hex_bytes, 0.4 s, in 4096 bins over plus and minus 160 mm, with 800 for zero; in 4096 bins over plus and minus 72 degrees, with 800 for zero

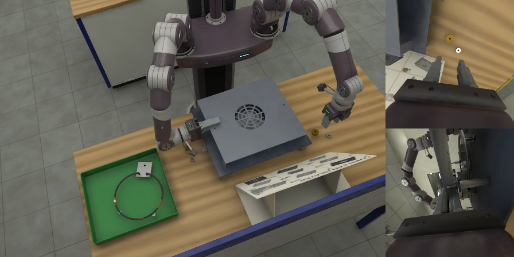R 16 1136 697, 94 -4 33, 4 100 1, 8. L 455 1132 677, 0 100 0, 89 0 46, 40. Base. Camera 1277, -6 86 51, 100 7 0

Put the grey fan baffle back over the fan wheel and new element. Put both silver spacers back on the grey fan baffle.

7FE8BB7F3800800800FFF80080080080080080093F800800800
